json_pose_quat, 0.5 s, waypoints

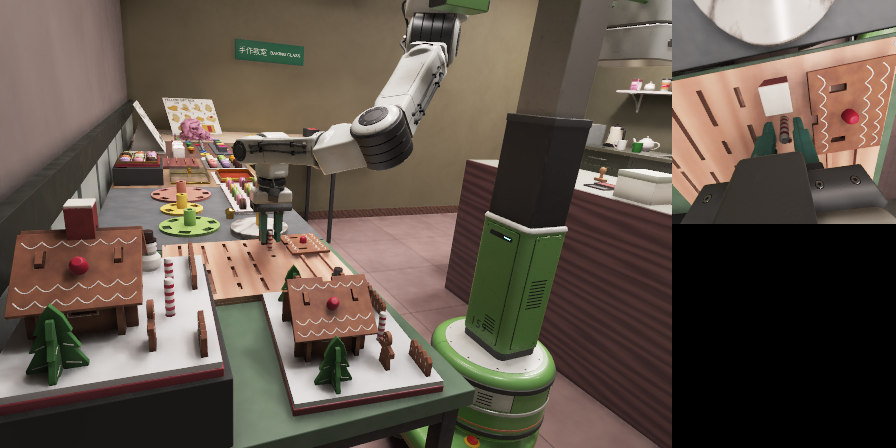R 683 -82 37, 0 0 -100, -100 0 0, 26. Base. Camera 927 888 404, -38 -87 -31, -92 38 7
{"arm": {"position": [0.683, -0.082, 0.037], "rotation": [0.000, -0.708, 0.706, 0.000], "gripper": 0.026}, "base": [0.000, 0.000, 0.000]}

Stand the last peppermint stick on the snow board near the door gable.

{"arm": {"gripper": 0.010}}
